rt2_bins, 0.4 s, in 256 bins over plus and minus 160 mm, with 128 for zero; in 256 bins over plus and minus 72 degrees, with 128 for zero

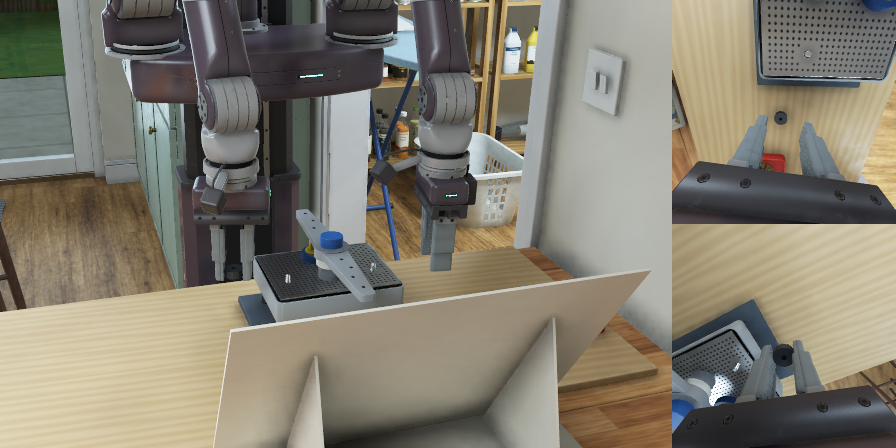R 496 -132 1006, 0 -1 -100, -25 -97 1, 24. L 516 150 1001, 0 0 -100, -99 14 0, 42. Base. Camera 1502 -314 1519, -87 28 -40, 30 95 2

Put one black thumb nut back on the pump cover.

0 129 181 131 128 128 158 255 131 145 96 128 128 209 141 128 128 128
